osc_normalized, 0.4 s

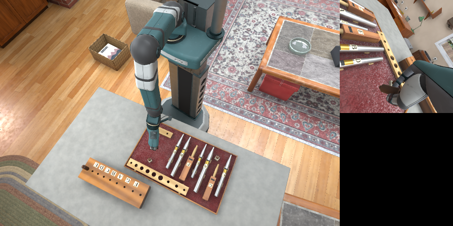R 502 183 82, 10 -14 -99, 82 57 0, 7, tips 15 31 124, 16 62 125, 6 44 66. Base. Camera 693 504 1154, -33 -31 -89, -60 80 -5

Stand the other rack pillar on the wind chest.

[0.018, 0.021, 0.037, -0.287, -0.162, 0.457, 1.00, 0.000, 0.000, 0.000, 0.000, 0.000, 0.000, 0.000, 0.000, 0.000, 0.000, 0.000, 0.000]
